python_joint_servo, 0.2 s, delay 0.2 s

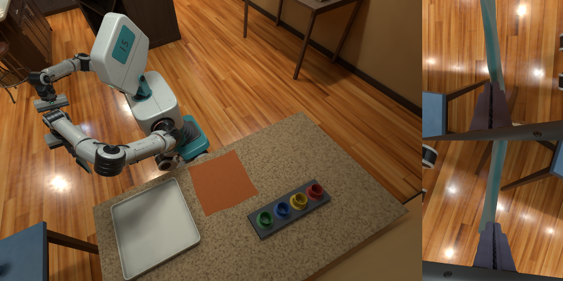R joints 114 41 -84 95 -72 91 -42, 492 -141 222, 21 24 -95, 96 13 25, 2. L joints 133 29 -104 100 -64 77 -15, 464 61 223, 28 -17 -94, -96 -14 -25, 2. Torso joints 251. Base. Camera 94 849 995, -22 -54 -81, -87 48 -8
right.servo_j([1.994, 0.721, -1.463, 1.654, -1.257, 1.597, -0.730])
right.gripper.move(0.002)
left.servo_j([2.313, 0.507, -1.807, 1.738, -1.111, 1.344, -0.269])
left.gripper.move(0.002)
torso.move(0.251)
base.move(0.000, 0.000, 0.000)

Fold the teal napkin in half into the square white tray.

right.servo_j([1.995, 0.719, -1.464, 1.654, -1.258, 1.597, -0.728])
right.gripper.move(0.004)
left.servo_j([2.313, 0.508, -1.807, 1.738, -1.112, 1.344, -0.269])
left.gripper.move(0.005)
base.move(-0.001, 0.000, 0.083)
